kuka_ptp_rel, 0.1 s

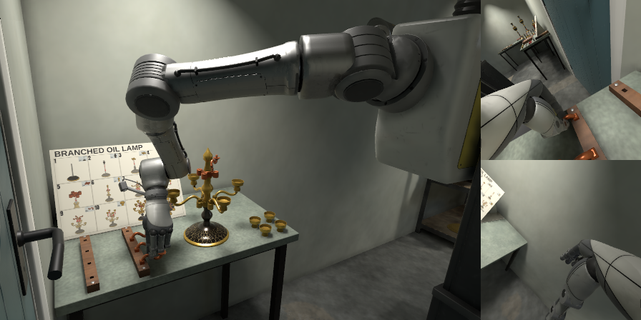R joints 77 71 -50 110 -103 80 -141, 585 -205 488, 0 -7 -100, 96 28 -2, 104, tips 9 -10 133, 25 112 135, 7 113 135, -11 113 131. L joints 55 70 -98 87 100 -77 -149, 429 560 48, 3 14 -99, 99 9 4, 0, tips 17 -41 134, 18 -61 135, 6 -47 78, -11 -44 69. Torso joints 807. Base. Camera -319 668 543, 86 -43 -28, -43 -90 5

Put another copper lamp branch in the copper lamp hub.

L: PTP_REL {A1 0.11, A2 0.21, A3 0.05, A4 0.23, A5 0.02, A6 -0.13, A7 0.05}
L: SET_thumb({thumb_x -0.7, thumb_y -1.2, thumb_z -0.2})
L: SET_ring({ring_x 0.0, ring_y 0.0, ring_z -1.2})
